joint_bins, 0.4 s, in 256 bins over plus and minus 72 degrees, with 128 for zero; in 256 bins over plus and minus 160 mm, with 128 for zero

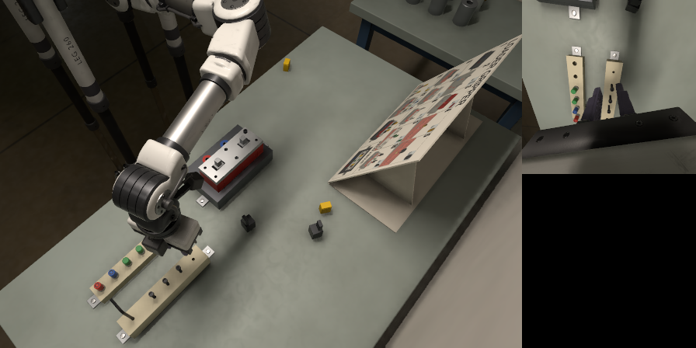R joints -8 101 95 83 79 87 -4, 725 -319 125, 0 1 -100, 94 33 0, 26. Torso joints 666. Base. Camera 1019 -389 823, -35 36 -87, 74 67 -2

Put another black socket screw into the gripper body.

135 126 130 119 128 127 115 59 128 128 128 128
